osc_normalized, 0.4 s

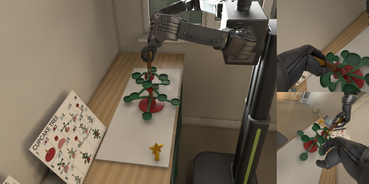R 505 -220 294, 4 3 -100, 4 100 3, 27, tips 12 19 104, 20 59 105, 5 59 105, -8 34 56, -18 32 50. L 508 -4 330, 0 0 -100, -100 1 0, 17, tips 13 -21 105, 20 -51 106, 5 -50 106, -9 -36 47, -18 -35 43. Base. Camera 249 1221 991, 22 -79 -57, -97 -21 -8

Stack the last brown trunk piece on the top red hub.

[0.000, 0.000, 0.000, 0.000, 0.000, 0.000, 0.32, 0.000, 0.000, 0.000, 0.000, 0.000, 0.000, 0.000, 0.000, 0.000, 0.000, 0.000, 0.000, 0.000, 0.000, 0.000, -0.002, -0.004, -0.004, 0.000, 0.000, 0.000, 0.96, 0.000, 0.000, 0.000, 0.000, 0.000, 0.000, 0.000, 0.000, 0.000, 0.000, 0.000, 0.000, 0.000, 0.000, 0.000, 0.000, 0.000, 0.000]
